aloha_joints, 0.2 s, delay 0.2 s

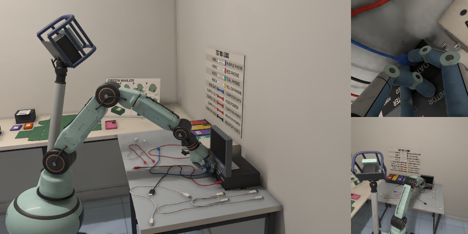R joints 15 22 90 23 28 -37, 636 -135 24, 51 0 -86, 86 10 51, 21, tips 0 28 100, 15 -2 137, -12 -3 136. Torso joints 74. Base. Camera 171 -1407 710, 22 93 -30, 97 -24 -2
[0.267, 0.379, 1.563, 0.396, 0.486, -0.651, 0.15, 0.000, 0.028, 0.100, 0.015, -0.002, 0.137, -0.012, -0.003, 0.136, 0.074, 0.000, 0.000, 0.000]

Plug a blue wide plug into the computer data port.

[0.268, 0.372, 1.575, 0.405, 0.477, -0.661, 0.04, 0.000, 0.028, 0.100, 0.003, 0.002, 0.133, -0.001, 0.000, 0.132, 0.074, 0.000, 0.000, 0.000]
